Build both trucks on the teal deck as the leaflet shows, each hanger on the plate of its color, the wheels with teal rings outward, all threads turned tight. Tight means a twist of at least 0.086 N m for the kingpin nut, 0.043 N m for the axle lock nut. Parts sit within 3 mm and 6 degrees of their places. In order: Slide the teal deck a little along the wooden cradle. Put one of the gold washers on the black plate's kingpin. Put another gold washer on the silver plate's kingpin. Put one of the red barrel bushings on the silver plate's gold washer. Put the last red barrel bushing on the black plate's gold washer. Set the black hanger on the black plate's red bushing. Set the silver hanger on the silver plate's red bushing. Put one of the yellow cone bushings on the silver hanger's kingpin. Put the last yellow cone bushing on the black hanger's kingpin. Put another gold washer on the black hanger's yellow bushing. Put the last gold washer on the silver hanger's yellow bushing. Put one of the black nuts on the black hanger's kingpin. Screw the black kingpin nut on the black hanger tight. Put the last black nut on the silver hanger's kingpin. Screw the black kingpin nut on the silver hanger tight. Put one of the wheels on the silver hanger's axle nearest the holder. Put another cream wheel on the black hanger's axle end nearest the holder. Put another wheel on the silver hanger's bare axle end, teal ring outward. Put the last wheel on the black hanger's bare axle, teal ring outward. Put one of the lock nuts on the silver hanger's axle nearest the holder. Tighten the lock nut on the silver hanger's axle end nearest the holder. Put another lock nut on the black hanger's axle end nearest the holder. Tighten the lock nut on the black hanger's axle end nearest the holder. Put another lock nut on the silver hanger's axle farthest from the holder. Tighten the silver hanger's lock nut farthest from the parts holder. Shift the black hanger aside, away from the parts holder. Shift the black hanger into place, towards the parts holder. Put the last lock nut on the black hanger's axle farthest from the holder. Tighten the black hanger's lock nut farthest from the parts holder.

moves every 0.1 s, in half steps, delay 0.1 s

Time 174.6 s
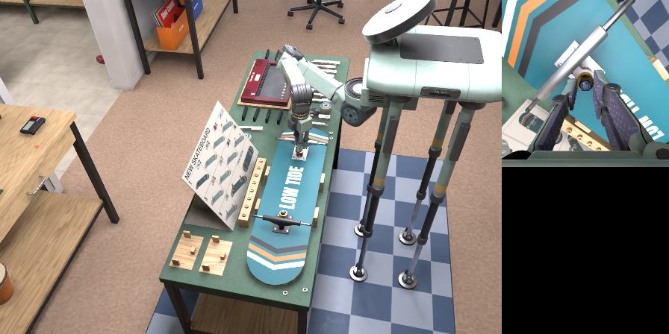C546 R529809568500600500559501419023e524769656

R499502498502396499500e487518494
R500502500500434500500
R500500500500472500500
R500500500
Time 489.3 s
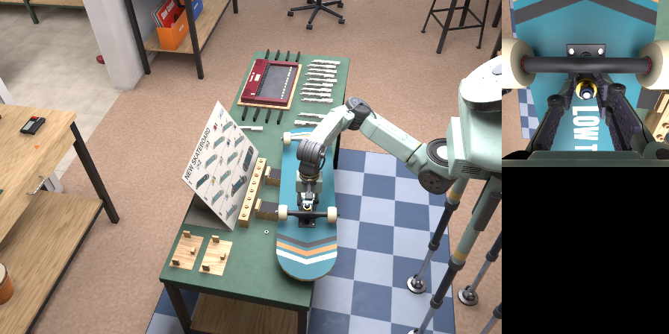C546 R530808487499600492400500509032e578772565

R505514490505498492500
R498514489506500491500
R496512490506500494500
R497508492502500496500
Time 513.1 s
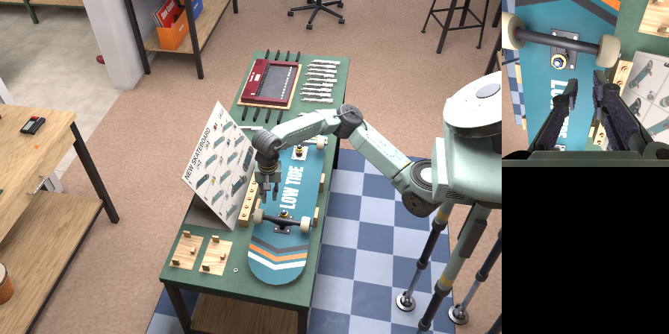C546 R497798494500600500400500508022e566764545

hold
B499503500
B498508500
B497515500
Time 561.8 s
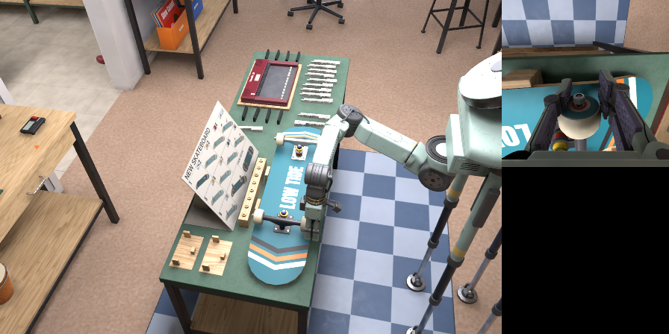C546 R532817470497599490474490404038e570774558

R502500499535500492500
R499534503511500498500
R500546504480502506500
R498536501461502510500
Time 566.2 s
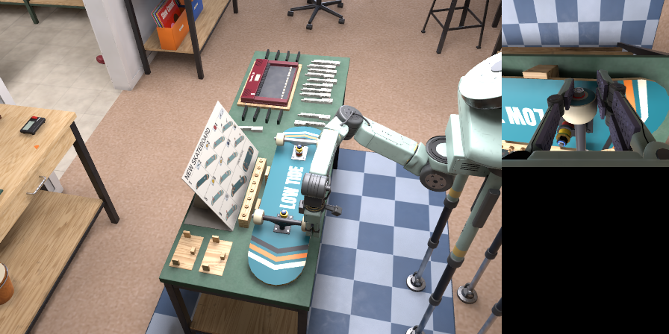C546 R532815470503599510475510404032e567766547

R498514497461502510507
R497504499474502507500
R499498503492500503500
R501470502514500496500
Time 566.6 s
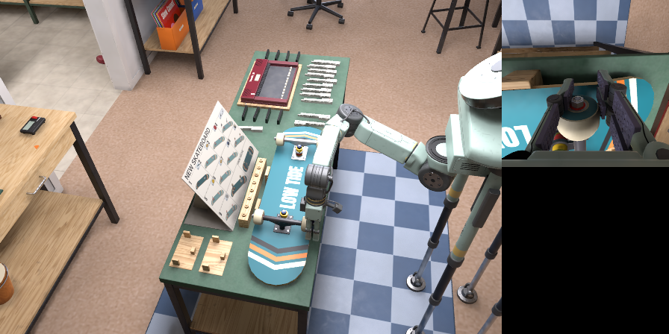C546 R532819470496599487474486404036e570775559

R504446502528500492500
R503454501522500493500
R501482502
hold
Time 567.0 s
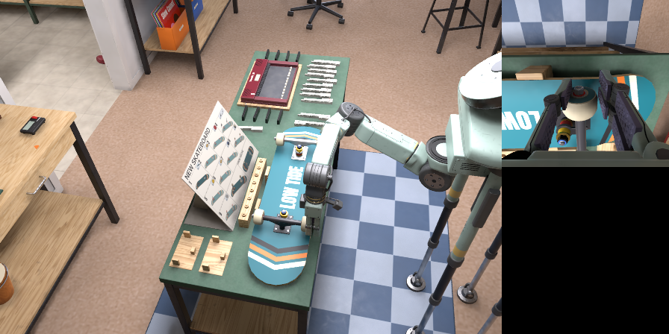C546 R533811471500600499474499403038e569767552

R500500500
hold
hold
hold
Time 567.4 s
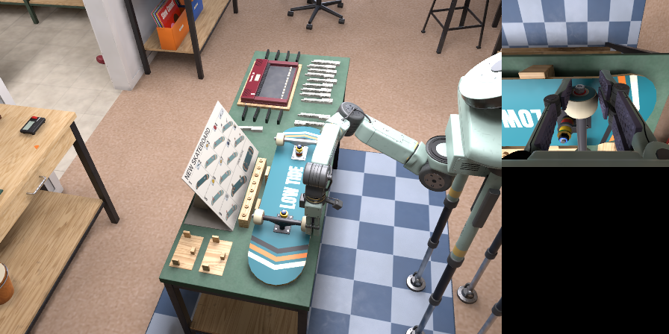C546 R533811471500600500474500403038e569767552

R499498498501498502500
R500498496503496501490
R500508496515498498500
R499524498525500494500
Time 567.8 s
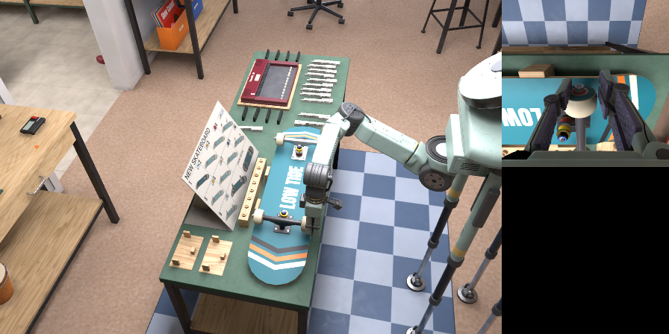C546 R533810470500600501476501403038e569767551

R500538500506500498500
R500544500480500506500e510530546
R499532498463500509500
R498514497463500509507
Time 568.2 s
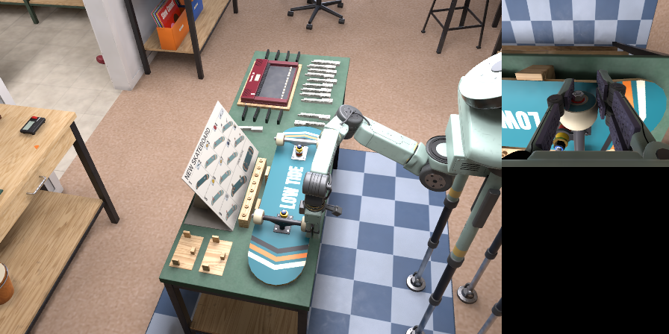C546 R532817470500600504476504403031e568768550

R498504497475500506500
R500498500
R503470501514500496500
R503446505531500492490
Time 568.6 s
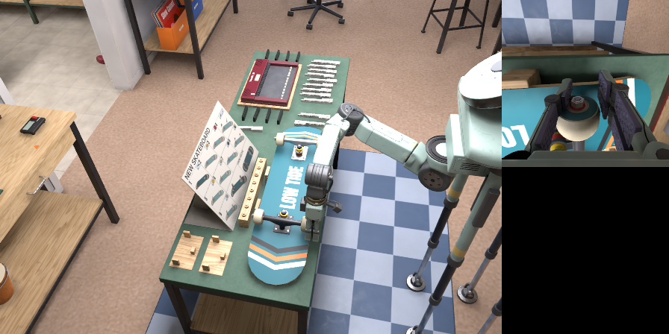C546 R532819470496599486476486404038e571774559

R503462501539500490500
R500500500534500490500
R498534501510500496500
R498546501480500506500
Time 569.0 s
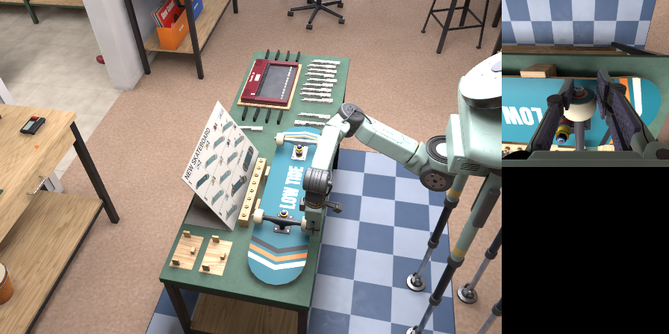C546 R533812470502600509476509403033e567765546

R497532499463500509500
R498514497461500510507
R499506498475502506500
R500498500492502503500
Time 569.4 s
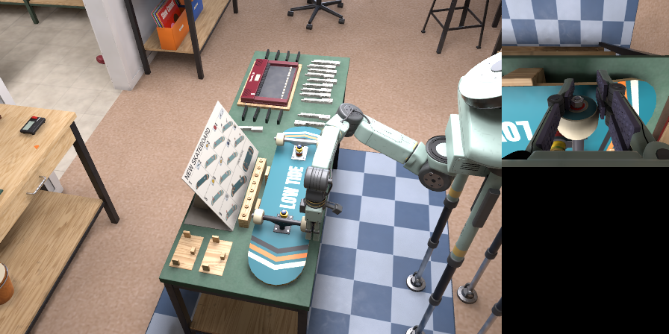C546 R532818470497600491477490403033e570773557

R501470502514500496500
R502446503531500492490
R503462501539500490500
R502502499535500492500
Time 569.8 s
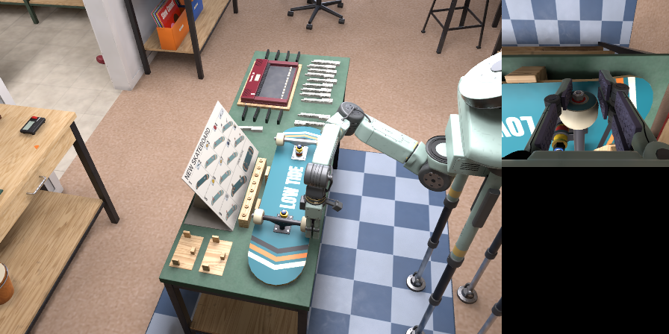C546 R532813470499600497476496403037e569768554

R499536503510500496500
R499546503479500504500
R497532499461500510500
R499514498463500509507
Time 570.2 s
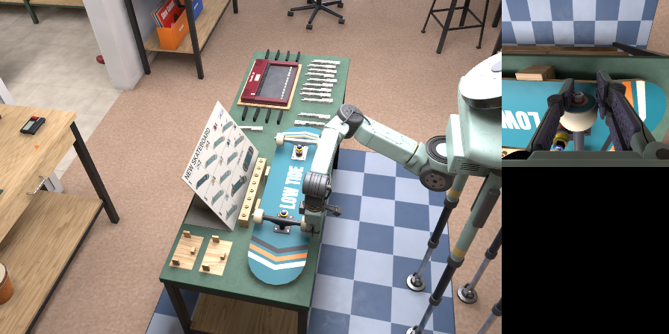C546 R532817470501600504476504403031e568768550

R499504498475500506500
R500498500491500501500
R501472502512500497500
R502448503531500492490
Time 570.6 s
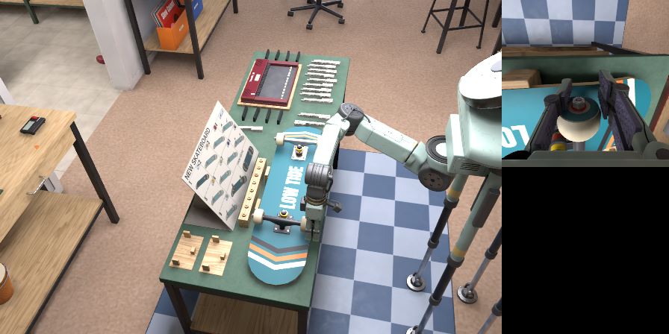C546 R532818470496599486476486404038e571774559

R503464501540500492500
R502502499535500492500
R498534501511502498500
R498546504479502504500
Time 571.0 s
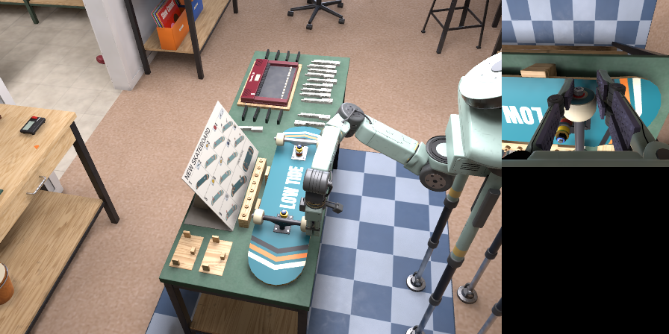C546 R533812470502600510477510403032e567764546

R498534501460500508500
R499516498461500510510
R499504498475500506507
R500500500494500502500
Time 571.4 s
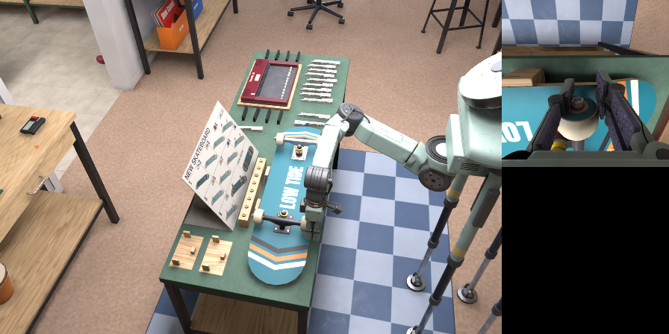C546 R532818470497599490476490403031e570772558

R501472502514500496500
R502448503531500492490
R503462501537500491500
R500502500535500492500
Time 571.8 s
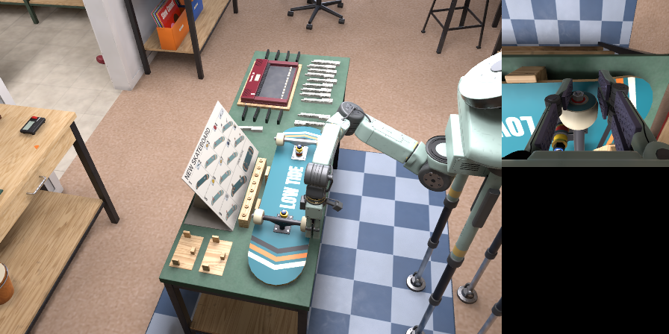C546 R532813470499600496476496403034e569768554

R499534503510502496500
R499544503480502506500
R498536501461500510500
R498516497461500510510
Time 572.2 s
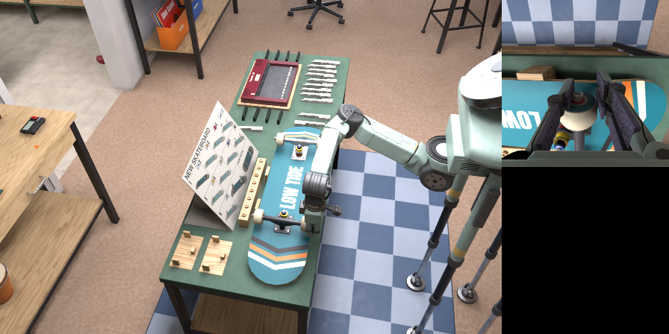C546 R533817470500600504476504403031e568767550

R499506498474500504507
R500498500493500500500
R501470502514500496500
R502444503527502495500
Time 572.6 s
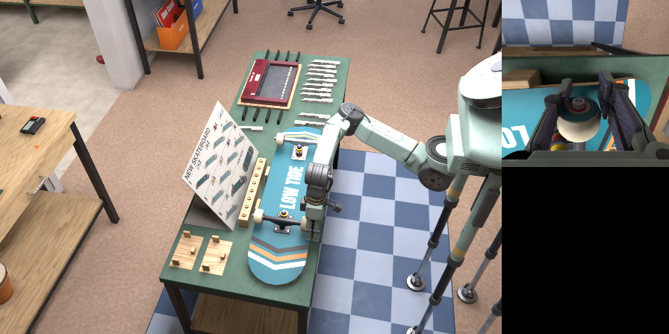C546 R532819470497599487477486404038e571774560

R503454501523500495500
R501482502
R498500501502500499500
hold
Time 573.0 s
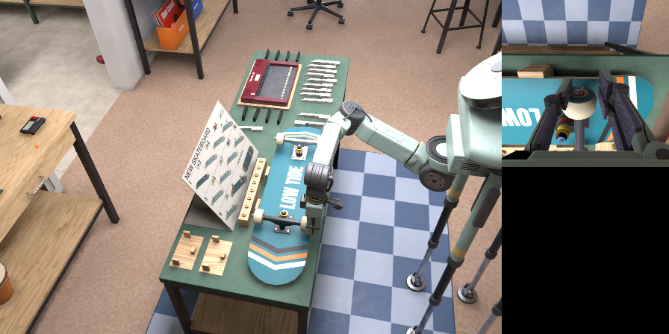C546 R533811470500600500476500403038e569766551

R502502499502500499490
R500510500515500498500
R498522501525500494500
R497536499508500497500
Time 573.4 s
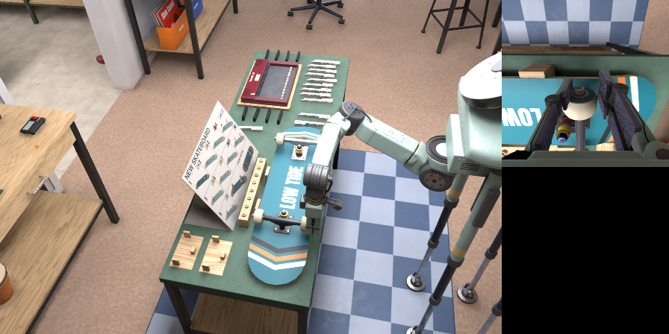C546 R533811470501600504476504403035e568765549

R498542501480500506500
R497532499461500510500
R498516497461500510506
R499504498475502506500
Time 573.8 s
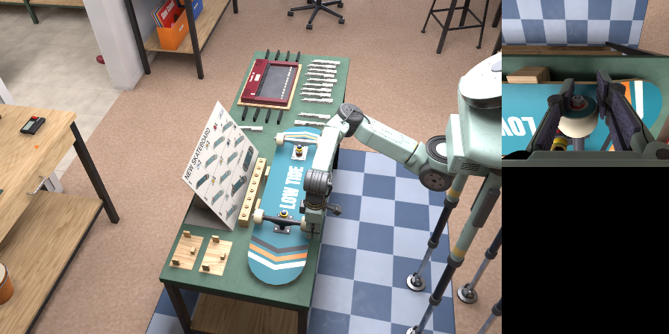C546 R532818470499600497476496403031e569770554

R500498500493502500500
R501470502514500496500
R502446503531500492490
R503462501537500491500
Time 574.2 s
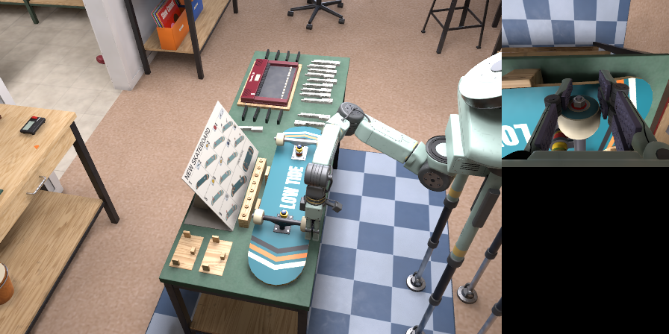C546 R532817470497599490476490403038e570772558

R502500499535500492500
R498536501511500498500
R499546503480500506500e510530546
R498534501463500509500
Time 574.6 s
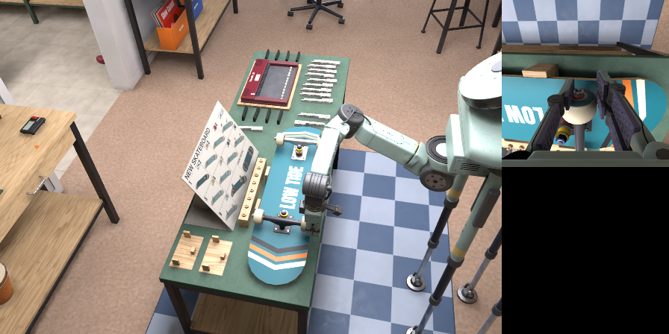C546 R532814470502599510476510403031e567765546

R497518499460500508507
R497508499474500504500
R498500501491500501500
R501470502514500496500
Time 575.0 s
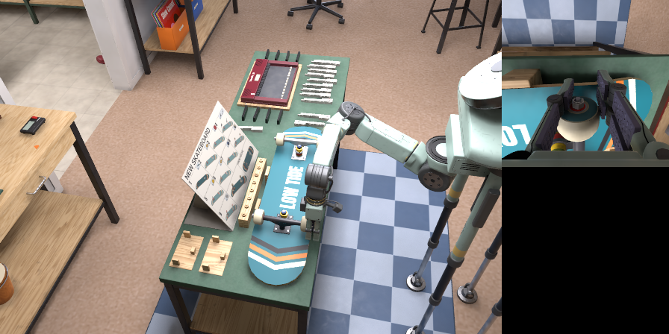C546 R532819470496599487476486404036e571773559

R504444502527502495500
R503454501521500496500
R501482502
R499500503502500499500
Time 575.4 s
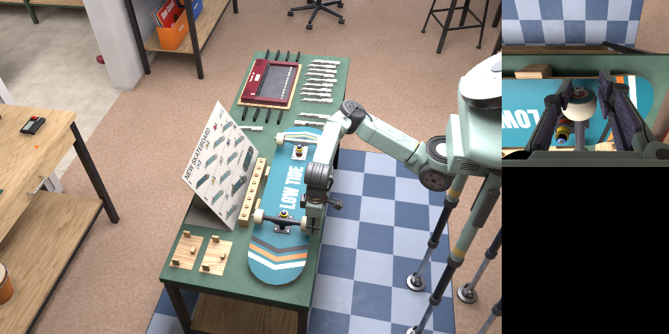C546 R533811470499600499476499403038e570765552

hold
hold
R498504501
R498508501497502499500
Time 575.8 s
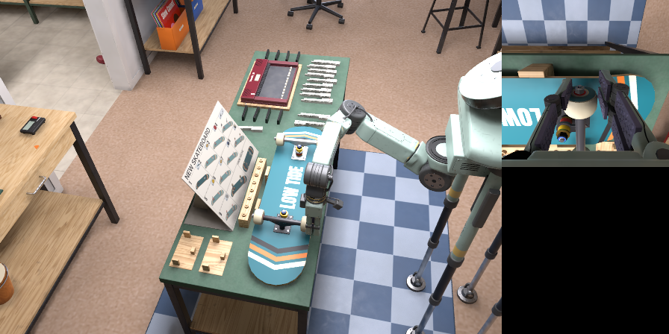C546 R533811471499600500476500403038e570765552

R498508501
R500504500498500501485
R500504500
R500506500498500501500
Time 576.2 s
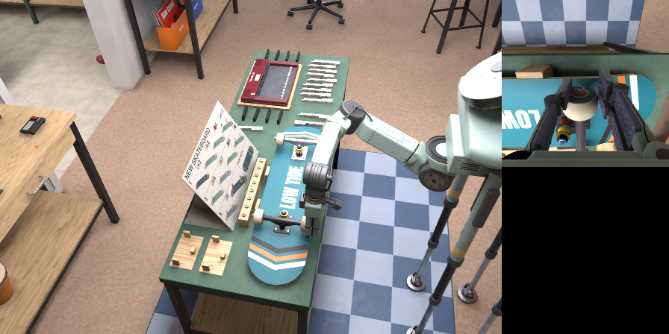C546 R532812471499600499475499403037e570766553

R501506502485500502500
R500504504471500507500
R500502504463500509500
R500500504463502509500
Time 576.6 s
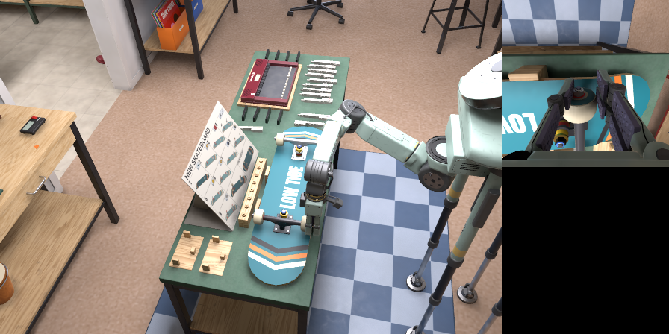C546 R532813471497599488476488404032e572769558

R500498504462502507500
R500496504465502508500
R502496503477502505500
R501498502
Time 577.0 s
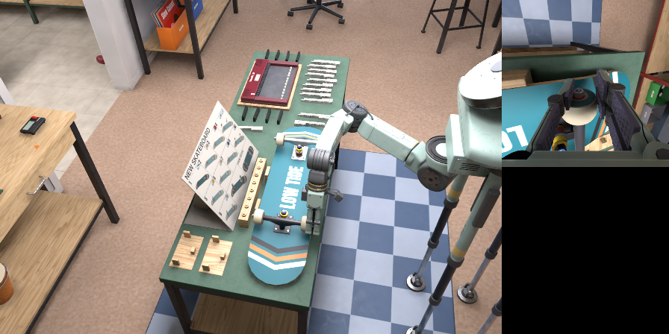C546 R532813471491593463478462410031e577781571

hold
R501498502500502500510
R501498502498502501507
hold
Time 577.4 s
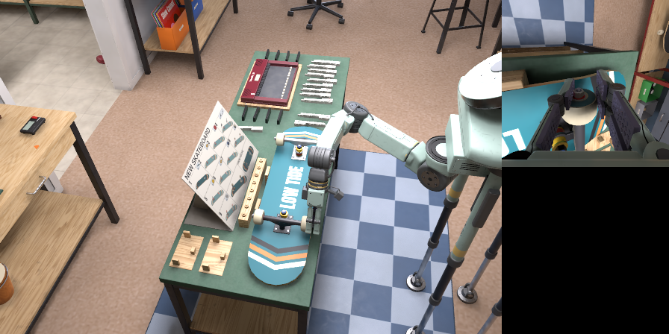C546 R532813471490591460478459412032e578783573

hold
hold
hold
R501482509
R503462519
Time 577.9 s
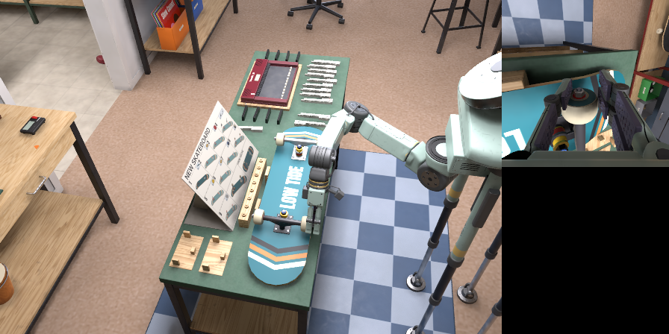C546 R533812471489591459478458412038e579783573

R505448535502500499500
R504452547504500500489
R497468573508500497500
R490486596510500496500
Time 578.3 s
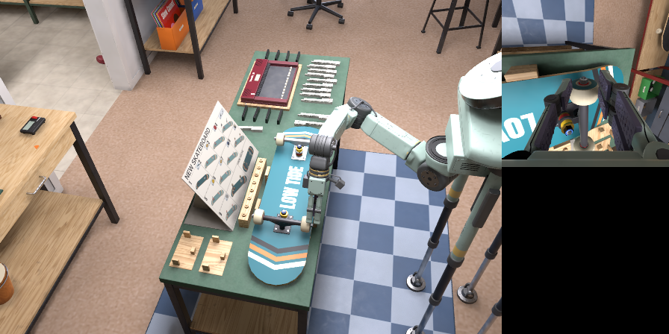C546 R533804478489591461478459411038e582779575

R486496613512500497500
R487498610514498496500
R486500613515498498500
R487500610514500496500
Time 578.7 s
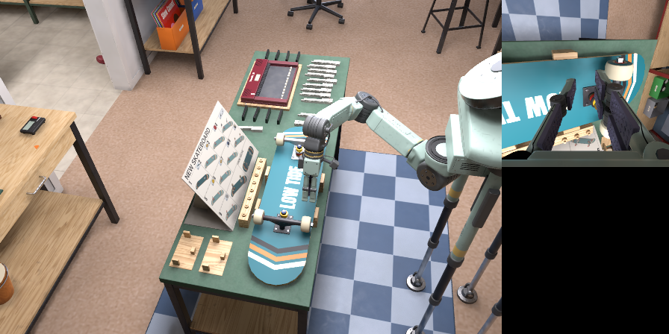C546 R531801499492594468477467408027e590779582

R488502612514500496500e538486523
R487500610514500496500e545462519
R486500613515500498500e544464517
R486500613515500498500e535478514
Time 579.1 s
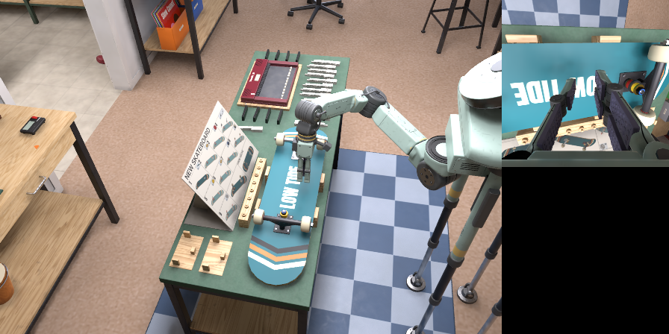C546 R528801522494597476477476406027e598776588

R487500610515498498500e531472509
R487500610515498498500e534462505
R489498609515500498500e524468501
R486500613515500498500
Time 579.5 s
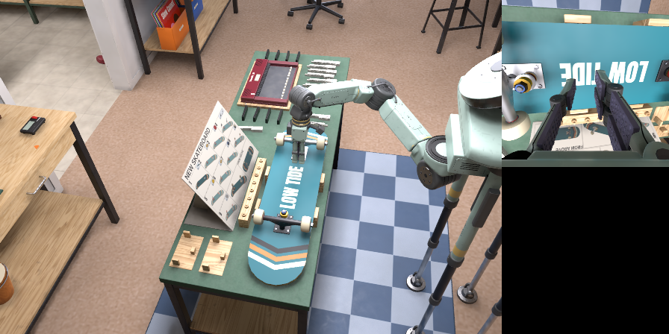C546 R526801546496599486478486404027e606770590

R485500611514500496500
R486500608514500496500
R489498592512500497500
R492500574512500500500
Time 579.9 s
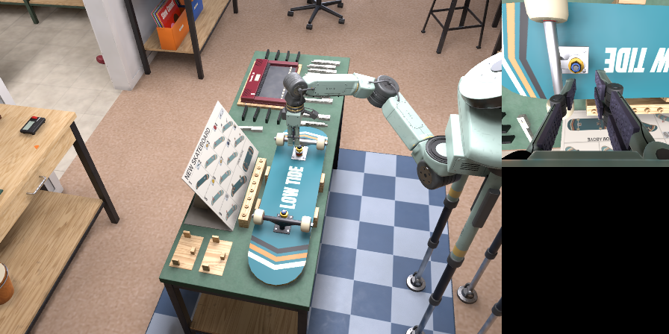C546 R523801569499600495477495403027e607768590

R494500539
hold
R499500498
hold
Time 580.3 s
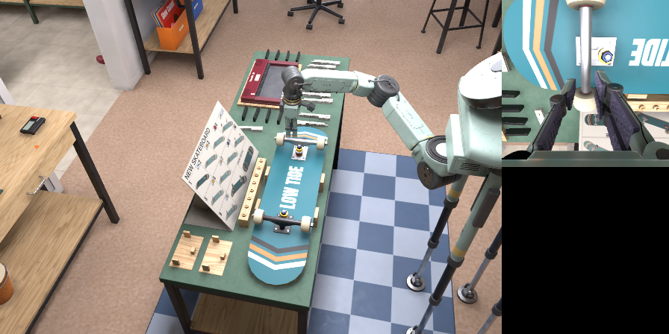C546 R522801579499600500477500403027e608768590

R500504500
R496522500
R492544503499502498500
R494550502
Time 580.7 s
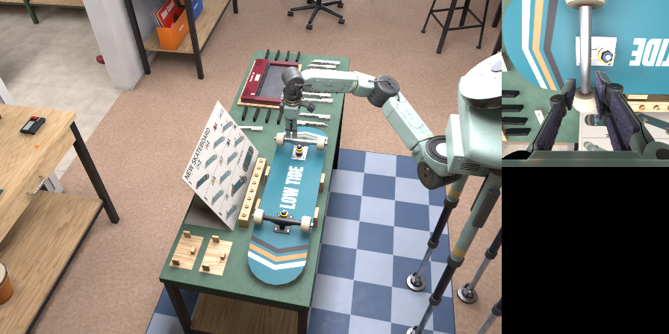C546 R522803579499600500477500403027e608768590

R496542500500502500500
R500524500
hold
hold
